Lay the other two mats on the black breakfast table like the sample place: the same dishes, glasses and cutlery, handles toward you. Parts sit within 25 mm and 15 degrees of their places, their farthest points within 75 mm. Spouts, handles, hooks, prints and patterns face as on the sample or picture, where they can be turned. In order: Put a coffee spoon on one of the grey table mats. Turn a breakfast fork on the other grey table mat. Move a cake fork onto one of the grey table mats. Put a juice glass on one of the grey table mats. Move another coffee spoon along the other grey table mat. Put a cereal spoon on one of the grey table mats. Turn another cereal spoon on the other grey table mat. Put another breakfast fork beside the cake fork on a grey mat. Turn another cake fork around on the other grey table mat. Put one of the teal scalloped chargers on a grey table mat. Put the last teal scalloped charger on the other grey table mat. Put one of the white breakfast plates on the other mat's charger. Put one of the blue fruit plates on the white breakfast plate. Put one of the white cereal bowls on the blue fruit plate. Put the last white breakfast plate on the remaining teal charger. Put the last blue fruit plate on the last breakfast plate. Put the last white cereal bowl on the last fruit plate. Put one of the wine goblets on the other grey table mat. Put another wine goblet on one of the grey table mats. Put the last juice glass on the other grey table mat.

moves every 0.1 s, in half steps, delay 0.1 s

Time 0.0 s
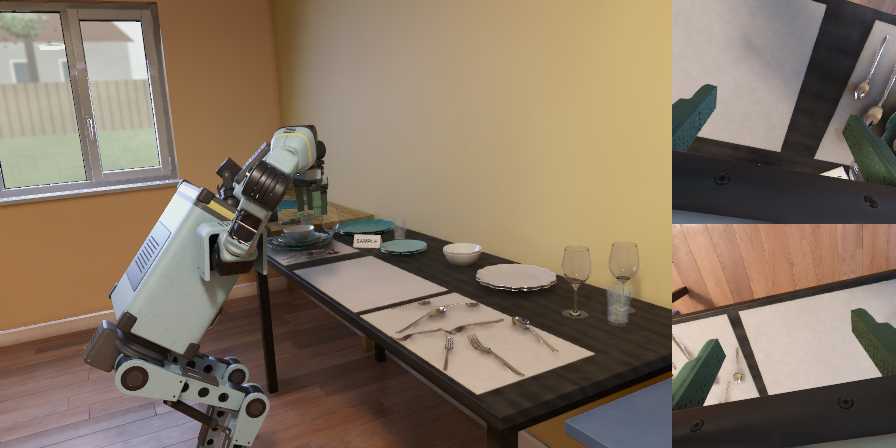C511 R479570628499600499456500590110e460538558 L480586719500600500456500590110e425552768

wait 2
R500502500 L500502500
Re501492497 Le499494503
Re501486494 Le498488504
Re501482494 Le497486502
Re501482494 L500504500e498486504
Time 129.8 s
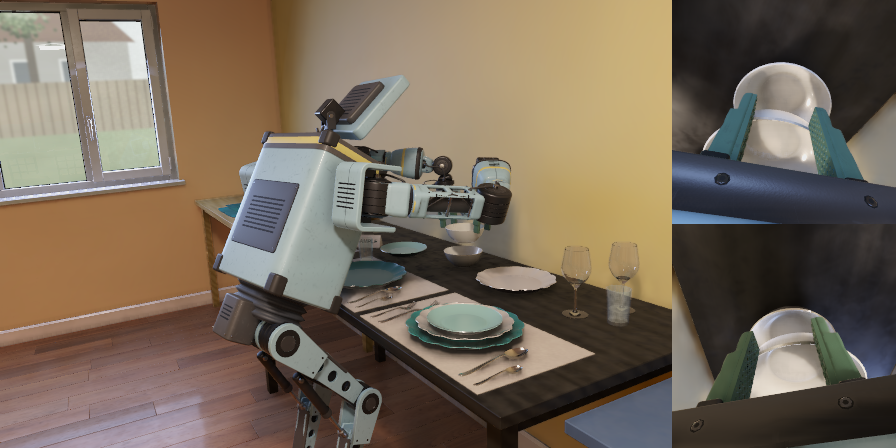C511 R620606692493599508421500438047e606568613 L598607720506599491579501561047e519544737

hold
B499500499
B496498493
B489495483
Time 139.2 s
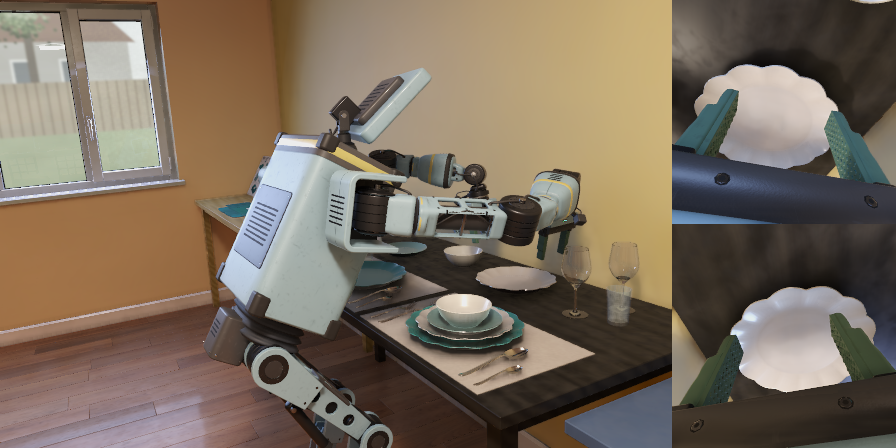C511 R649610619491598516414500450076e604567552 L618610673510598484586500551076e539546703

R499552491485498493500 L494552499514500510500
R499574491485498493500 L494574499515500511500
R498580494488498494500 L496580501513498508500
R498574497494500495500 L496574501
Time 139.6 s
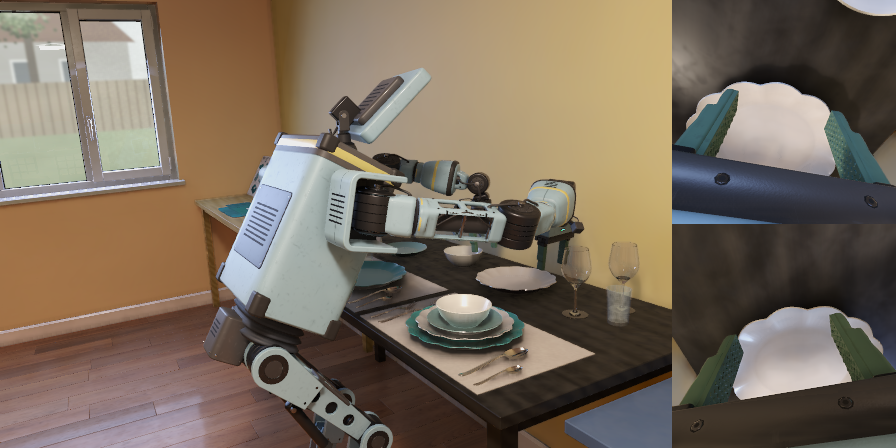C511 R649620617494600508414499449076e603570553 L617620672504600491586501551076e542551698

R499556498498500497500 L498558501503500501500
R500540500 L500540500
R498530501 L502528499
R496516508 L506516491499502498500
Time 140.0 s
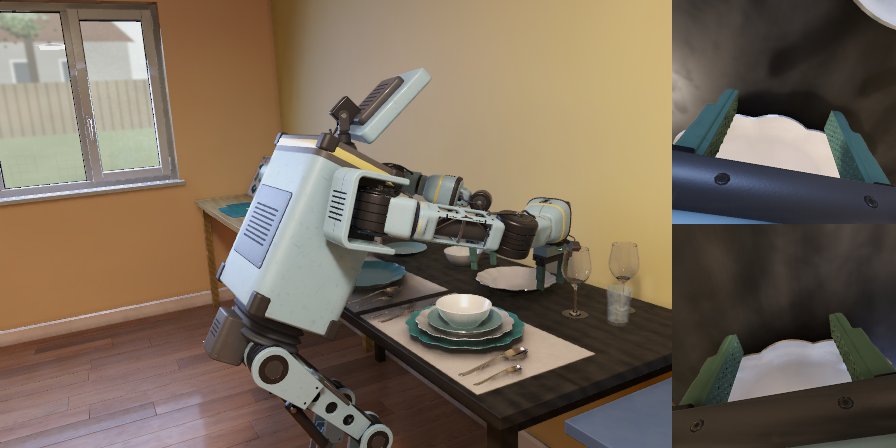C511 R649633617497600505414500448076e602576554 L617633672502600495586501551076e544558695

R490504517503498501500 L511504480
R488500521504496502500 L512498479497502499500
R486500522 L511500478496502498500
R484498523 L511498478
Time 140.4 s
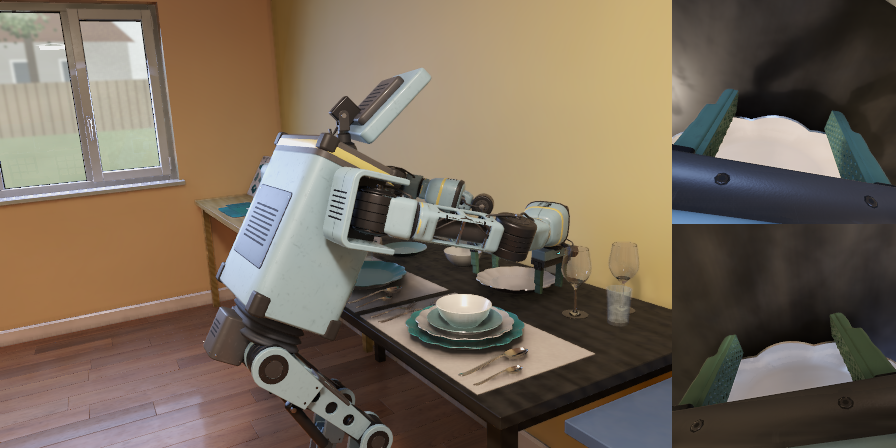C511 R648635618497600505414500449077e602577555 L618635671502600495587501550077e545560692

hold
R484500523
hold
R484496523 L511496478
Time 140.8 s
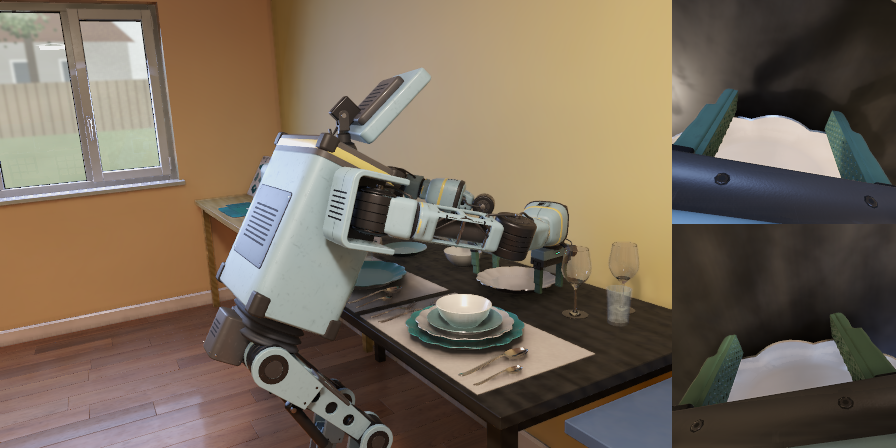C511 R648635619498600504413500450077e602577555 L618635671501600495587501550077e545560691

R484480523506492505500 L511480478494502495500
R483460524506494505500 L510460479
R474434530 L503432486494502495500
R461420542507494503500 L491418497
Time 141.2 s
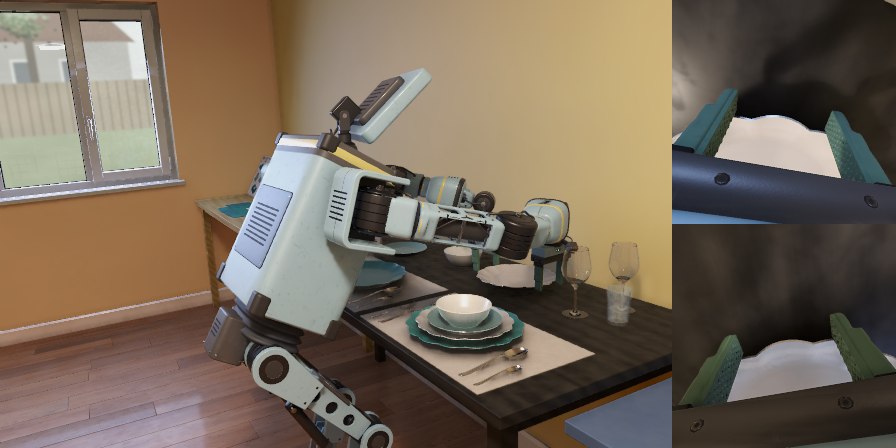C511 R648630619497600504413500451077e602574555 L618631671501600495587501549077e544556694

R434430566508496504500 L466428521494504495500
R410450587508498504500 L443450544494506495500
R396464599506498505500 L431464555492506496500
R393470599506498505500 L429470556492506496500e431466587
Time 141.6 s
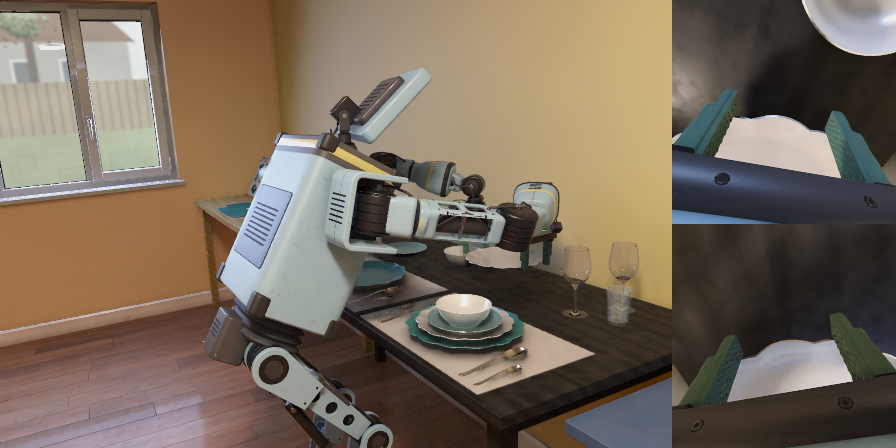C511 R638619627498600504412500453077e603571556 L609619680502600496588500547077e537548707

R395474595508498504500 L432472552492508496500e429470576
R400474591508498504500 L435472547
R417476580508498504500 L449476535493506497500
R431484565 L463484521493506497500
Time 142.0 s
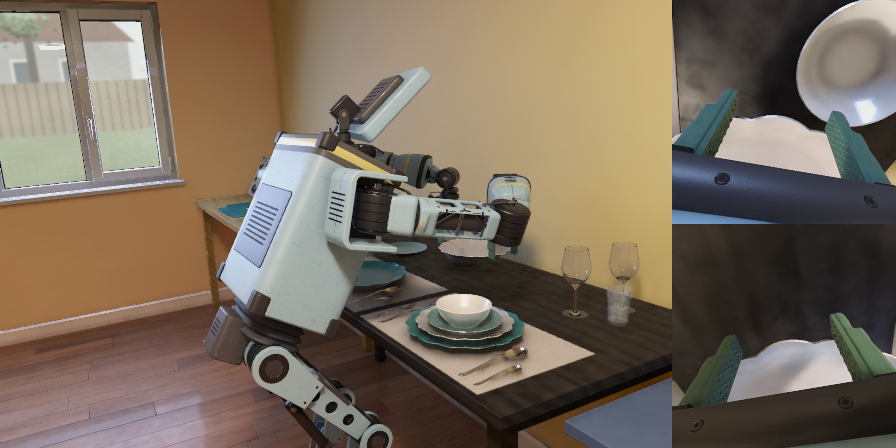C511 R620614642498600504410500456077e601570566 L593614696502600496590500544077e521541724

R456486545 L486486497
L502490482
hold
hold
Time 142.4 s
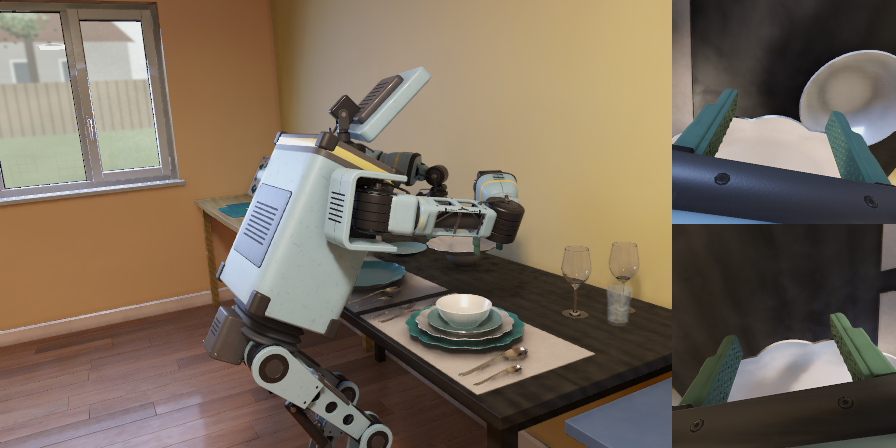C511 R613612648498600503410500457077e600570571 L586613703501600496590501543077e514540729

hold
B499500501
B493499508
B481497522
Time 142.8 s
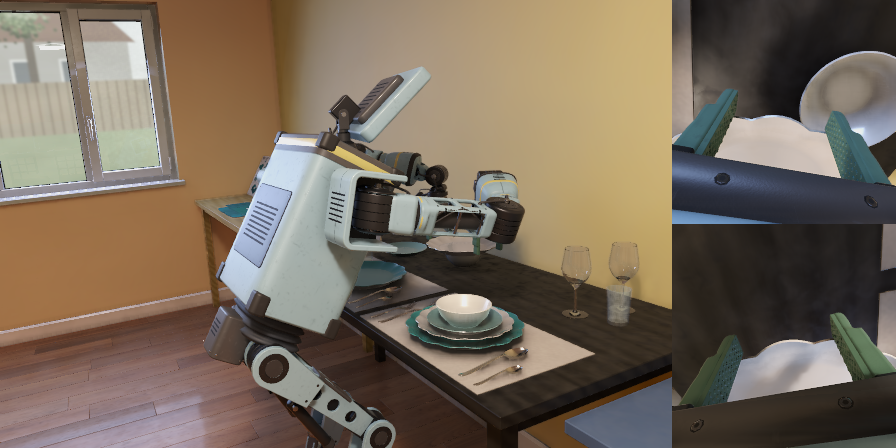C511 R613612648498600503410499457077e600570571 L586613703501600496590501543077e514540729

B468494538
B457491552
B449488561
B444487567
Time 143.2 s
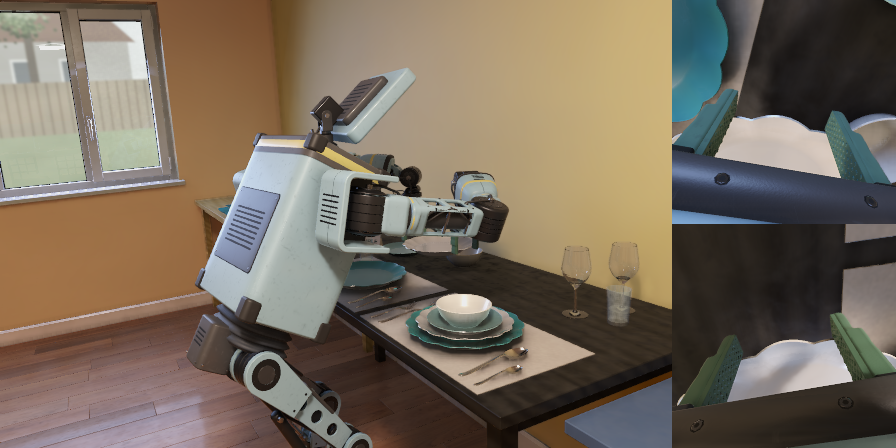C511 R593612656497600503416499446077e592570576 L559613706501600496584501554077e490540724

B443487569
B444487567
B449489561
B458491552
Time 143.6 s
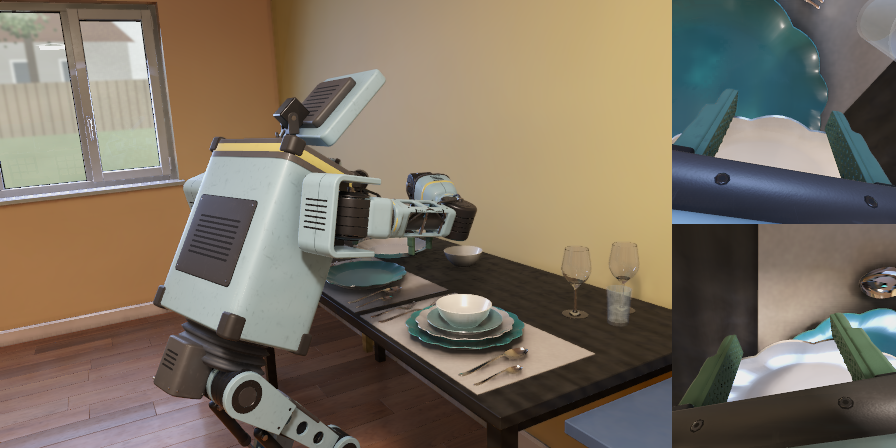C511 R558612661497600502429500429077e574570584 L515613704502600497571501571077e444540707

B469493539
B481496524
hold
hold
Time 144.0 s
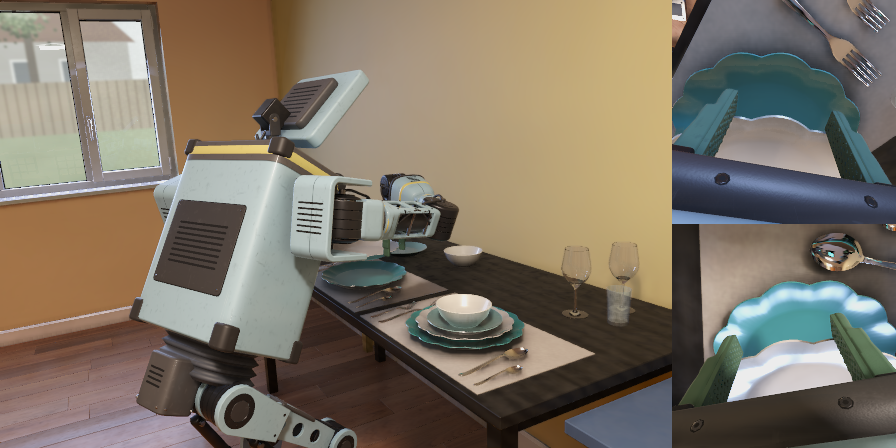C511 R541612661497600502437500422077e564570586 L494613699503600497563501578077e419540693

hold
hold
hold
hold
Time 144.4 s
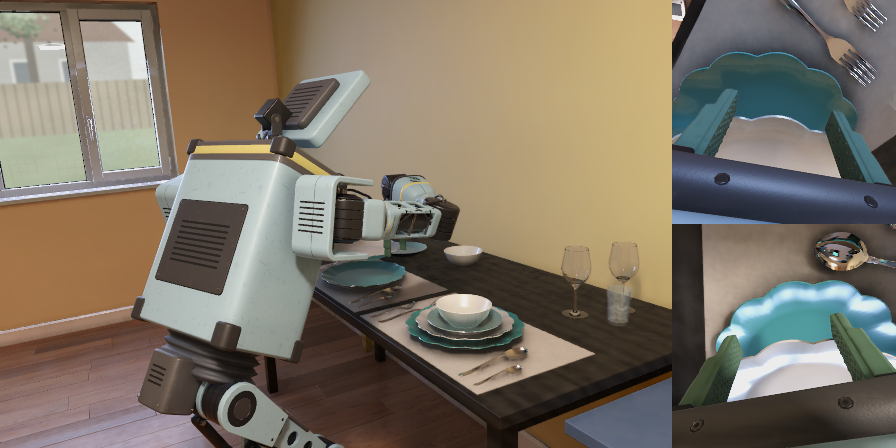C511 R542612662497600502437500423077e564570587 L495613700503600497563501577077e419540693

hold
hold
hold
R475498513 L518498480
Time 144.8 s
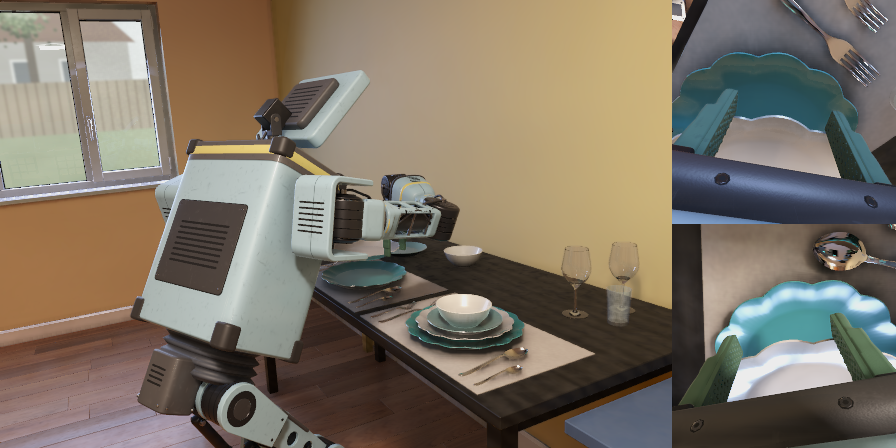C511 R542612662497600502437499423077e564570586 L495613700503600497563501577077e419540693

R472522509507496507500 L515520480
R471548508 L511546480
R472560509 L511560480
R475560510 L512560482
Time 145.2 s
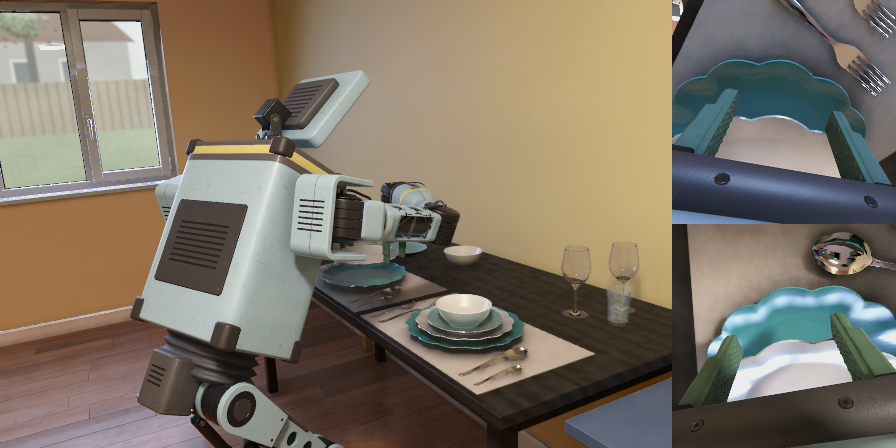C511 R541620661496600503437500423077e564574585 L494620699503600497563501577077e419543693

R478548510 L515548483495502493500
R479532512 L517532483
R479520512 L516520484
R480512509 L514510485
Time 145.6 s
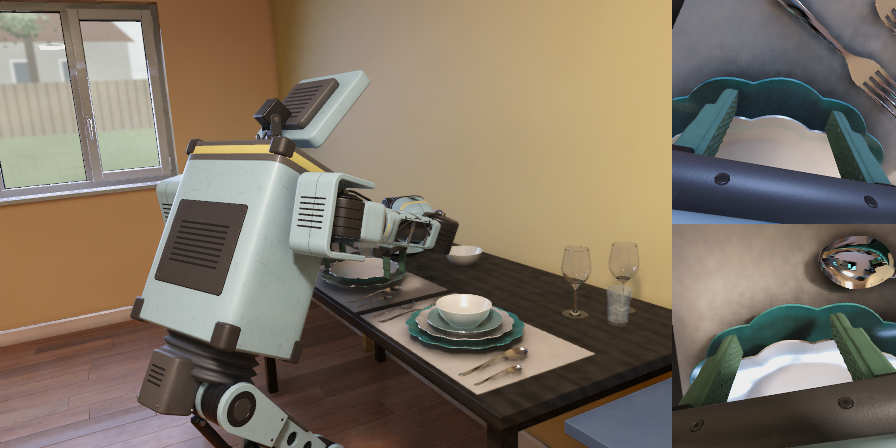C511 R541631661496600503437500422077e563579584 L494631699503600497563501578077e420549694

R488502504505498504500 L509502492497502495500
R496492498504498502500 L502494499498500497500
R504488492501498502500 L493488505
R510486490500498500500 L487486509499500498500
